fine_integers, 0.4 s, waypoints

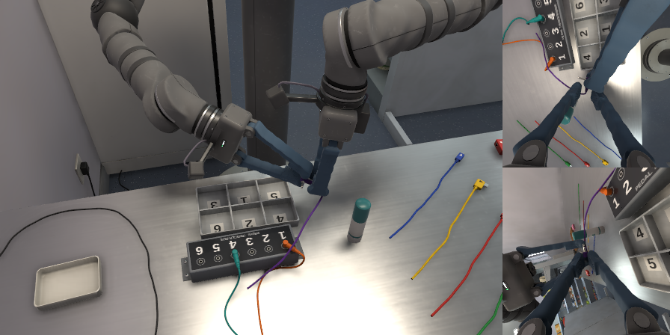R 638 205 101, 11 93 -34, -3 -34 -94, 7. L 647 236 100, 12 -8 -99, -99 -10 -11, 20. Camera 1134 256 632, -67 -19 -72, -25 97 -2
63761,20478,10110,-19166,1023,-910,715,64663,23629,9983,-23014,20915,-2264,2000

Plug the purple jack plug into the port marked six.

63654,19805,10215,-19168,1022,-911,30,64389,24352,11443,-22995,20906,-2244,2000
